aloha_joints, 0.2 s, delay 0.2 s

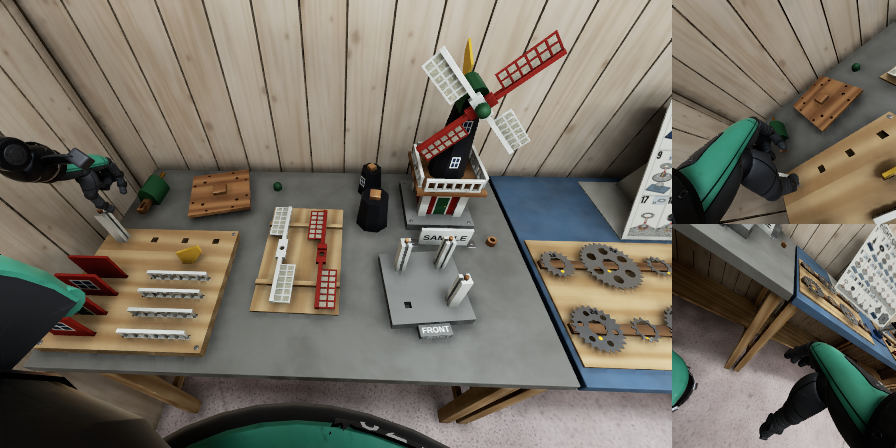R joints -48 -1 46 108 68 -50 -64, 115 -449 797, 1 1 -100, 100 0 1, 96, tips 15 -12 123, 21 106 124, 4 106 125, -13 107 122, -28 104 102. L joints 53 101 -80 90 93 -26 7, 379 619 1003, 0 0 -100, -96 -28 0, 25, tips 15 -19 124, 15 -75 125, 7 -44 74, -10 -40 66, -22 -39 59. Torso joints 399. Base. Head 17 49. Camera 79 23 1455, 62 19 -76, 30 -96 0
[0.923, 1.763, -1.400, 1.567, 1.621, -0.454, 0.126, 0.26, 0.015, -0.019, 0.124, 0.015, -0.075, 0.125, 0.007, -0.044, 0.074, -0.010, -0.040, 0.066, -0.022, -0.039, 0.059, -0.829, -0.024, 0.795, 1.881, 1.195, -0.881, -1.114, 1.00, 0.015, -0.012, 0.123, 0.021, 0.106, 0.124, 0.004, 0.106, 0.125, -0.013, 0.107, 0.122, -0.028, 0.104, 0.102, 0.399, 0.000, 0.000, 0.000, 0.300, 0.852]

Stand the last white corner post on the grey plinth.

[0.956, 1.659, -1.509, 1.256, 2.085, -0.435, -0.396, 0.26, 0.015, -0.019, 0.124, 0.015, -0.074, 0.125, 0.007, -0.044, 0.075, -0.010, -0.040, 0.066, -0.021, -0.040, 0.059, -0.829, -0.023, 0.795, 1.880, 1.195, -0.881, -1.114, 1.00, 0.015, -0.012, 0.123, 0.021, 0.106, 0.124, 0.004, 0.106, 0.125, -0.013, 0.107, 0.122, -0.028, 0.104, 0.102, 0.399, 0.000, 0.000, 0.000, 0.298, 0.850]
